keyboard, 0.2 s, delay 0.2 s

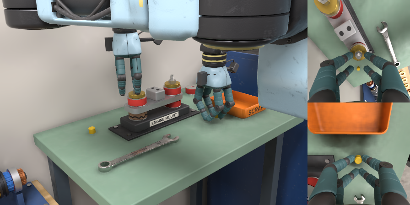R 143 324 771, 0 100 0, 63 0 -78, 11, tips 19 -15 131, 19 12 131, -19 6 130, -19 -6 130. L -69 232 747, 0 100 0, 16 0 -99, 24, tips 19 20 131, 19 -20 131, -19 -20 131, -19 20 131. Base. Camera 346, -1 35 94, 100 4 0

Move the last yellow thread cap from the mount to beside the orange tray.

R> x11 thumb 0 -1 0 index 0 1 0 middle 0 1 0 ring 0 -1 0
